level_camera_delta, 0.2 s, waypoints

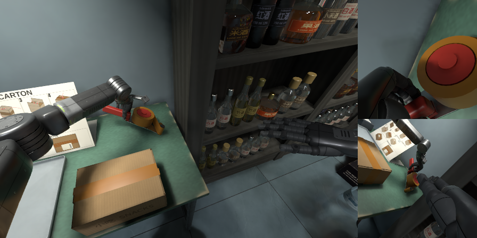R 290 353 223, -29 94 18, -80 -34 49, 29, tips 55 104 75, 27 143 97, 4 154 102, -18 145 98, -40 123 85. L -265 518 564, -30 94 -14, -2 -15 -99, 16, tips 13 -30 124, 21 -61 125, 4 -62 126, -13 -62 120, -29 -61 110. Base. Head 3 41. Camera 1364, 0 69 72, 100 0 0

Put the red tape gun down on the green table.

Rt500500500i500499501m500499501r500499501l500500500 L502513499500483492485t504460481i499519492m501510496r501508497l501504499 B500500500
